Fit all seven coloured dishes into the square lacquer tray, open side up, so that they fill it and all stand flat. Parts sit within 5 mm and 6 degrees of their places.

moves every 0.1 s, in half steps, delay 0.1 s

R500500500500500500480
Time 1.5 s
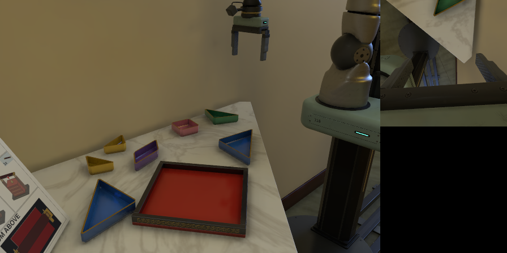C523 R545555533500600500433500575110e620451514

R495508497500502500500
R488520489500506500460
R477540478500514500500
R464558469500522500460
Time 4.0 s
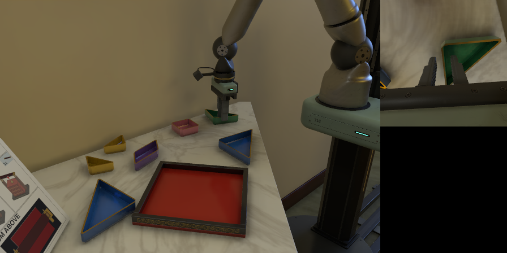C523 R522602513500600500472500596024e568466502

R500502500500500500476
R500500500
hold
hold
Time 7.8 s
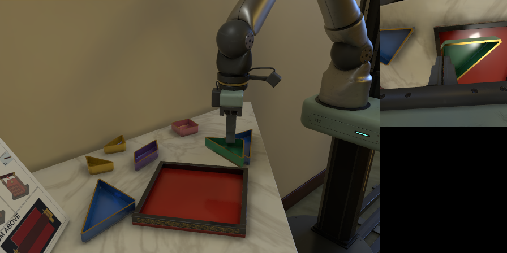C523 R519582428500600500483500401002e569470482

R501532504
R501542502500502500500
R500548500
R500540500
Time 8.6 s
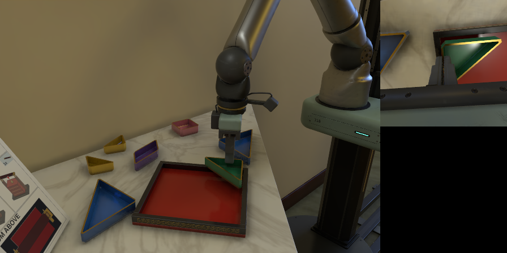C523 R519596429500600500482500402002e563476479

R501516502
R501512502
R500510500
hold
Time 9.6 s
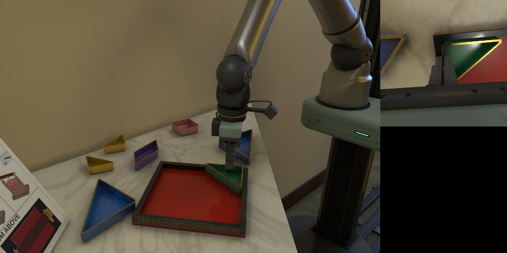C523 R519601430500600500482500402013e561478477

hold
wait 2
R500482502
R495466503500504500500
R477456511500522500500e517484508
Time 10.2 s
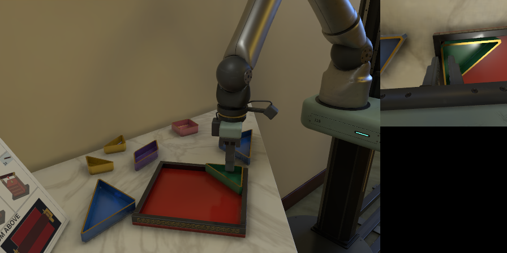C523 R519599430500600500482500402015e562477478

R454458522500544500509
R435470531500564500500
R423486537500578500500
R417498537500584500500
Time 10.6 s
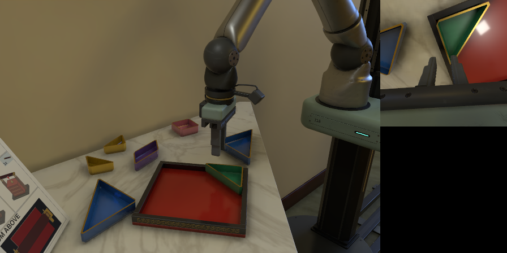C523 R510591434500600500453500412024e564475480

R414500539500584500500
R416500541500582500500
R416500541500584500500
R416502539500584500500
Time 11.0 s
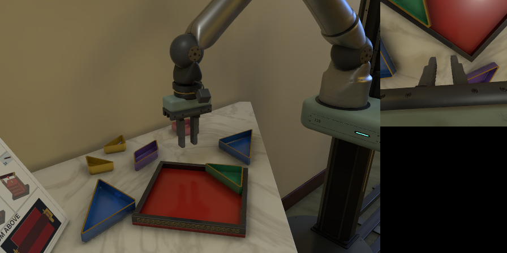C523 R492590442500600500409500458024e557481479

R416504539500582500500
R416506539500582500500
R419512538500580500500
R433520531500566500500
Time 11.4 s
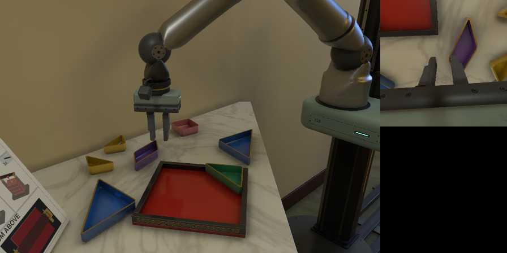C523 R473591451500600500402500520024e549491477

R451526523500548500500
R472526514501528502500
R488524507501514502500
R496512501
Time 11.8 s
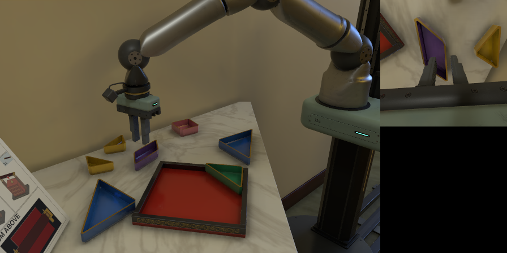C523 R462596456500600500417500556024e542501477

hold
hold
hold
R500508498500498500500
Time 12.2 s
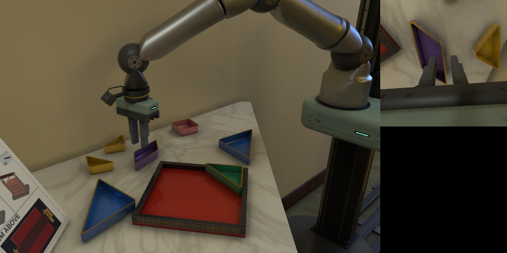C523 R461597456500600500418500558024e541502476

R500514498
R500516500500498500500
R500514500
R500512500500498500500
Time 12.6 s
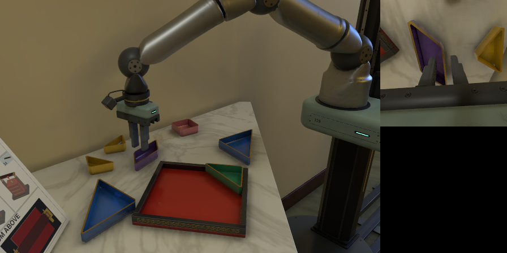C523 R461600456500600500418500557024e541503476

R500508500
R500506500
hold
hold
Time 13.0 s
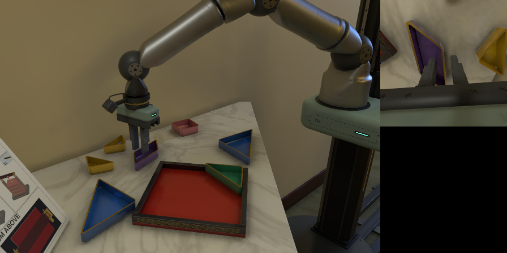C523 R461602456500600500417500556024e540504476

R500500500500500500476
hold
hold
hold
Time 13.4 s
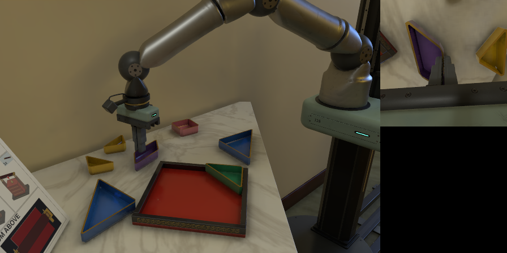C523 R461602456500600500417500556002e540504476

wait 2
R500484500
R500466498
R506440493500498500500
R514428483500496500500
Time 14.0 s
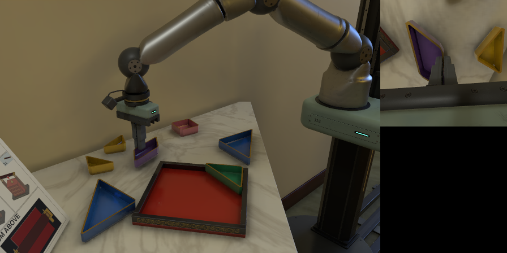C523 R461599456500600500417499556002e541503476

R538440456500490500500
R563462429500484498500e545458466
R575480413500482498500
R575492411500482500500
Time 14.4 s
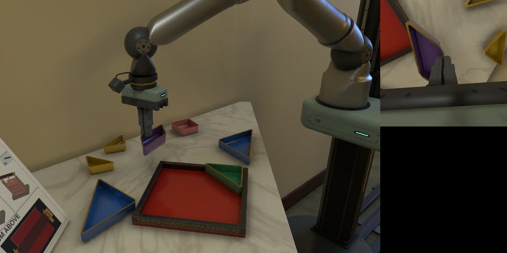C523 R469586447500600500413500550002e549493473

R575500413500482500500
R575500411500482500500
R578500410500482498500
R577500412500480500500
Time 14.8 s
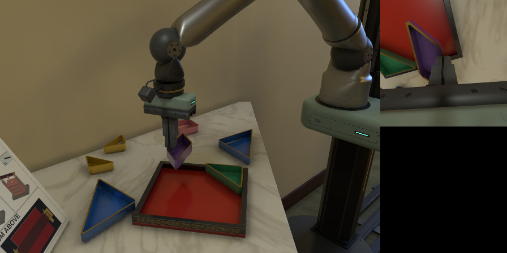C523 R486585427499600500407499537002e559488465

R575504413500480500500
R572508417500482500500
R558516430500486500500
R546520447498490500500
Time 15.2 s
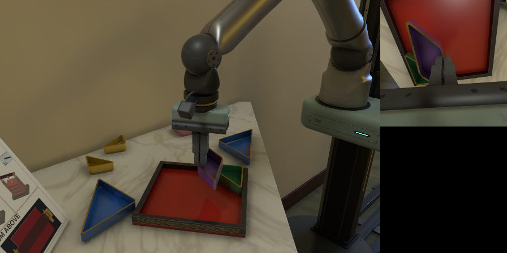C523 R503586408499600501403499523002e566486458

R528522468498494500500
R514520485500496498500
R503512495
R500502498500500500500
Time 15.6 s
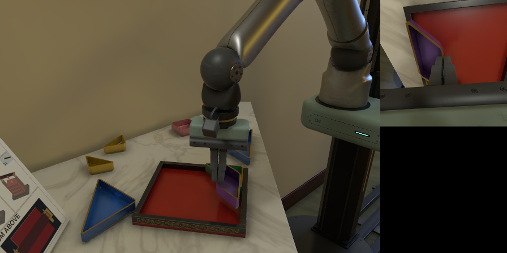C523 R510591400500600500402500518002e568488454

R500498500
hold
hold
R500506500
R500512498
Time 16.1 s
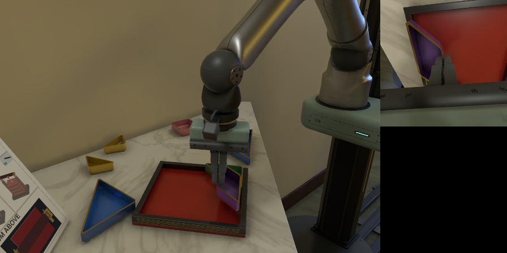C523 R510591400500600500402500518002e568489453

R500516498
R500518498
R502520500
R502522500
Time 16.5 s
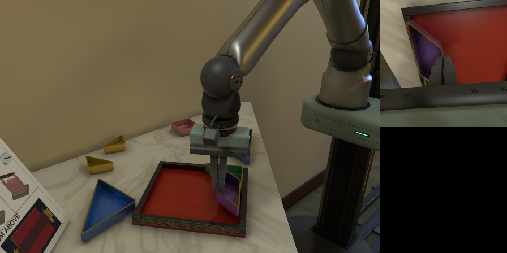C523 R510595400500600500402500518002e567490452

R502520500
R502516500
R502512500
R502510500
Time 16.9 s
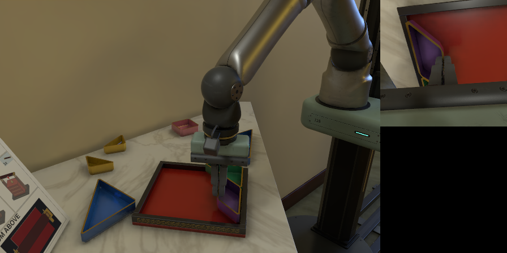C523 R510599400500600500402500518002e567492451

hold
hold
R500502500500500500513
hold
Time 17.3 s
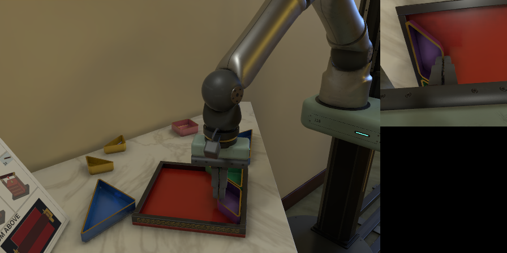C523 R511600400500600500402500518002e566492451

hold
hold
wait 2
R500484500
R495466503500502502500
